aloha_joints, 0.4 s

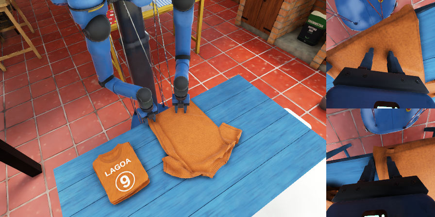R joints -20 -22 131 0 -109 21, 276 -143 797, 0 0 -100, 1 100 0, 36. L joints -36 -10 121 0 -111 2, 310 47 796, 0 0 -100, 57 82 0, 40. Torso joints 638. Base. Camera 863 -331 1676, -56 27 -79, 51 86 -7
[-0.632, -0.168, 2.111, 0.004, -1.943, 0.027, 0.43, -0.349, -0.388, 2.289, 0.006, -1.901, 0.359, 0.38, 0.638, 0.000, 0.000, 0.000]

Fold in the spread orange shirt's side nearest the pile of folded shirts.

[-0.632, -0.168, 2.107, 0.004, -1.940, 0.027, 0.43, -0.314, -0.395, 2.291, 0.005, -1.898, 0.323, 0.38, 0.638, 0.000, 0.000, 0.000]
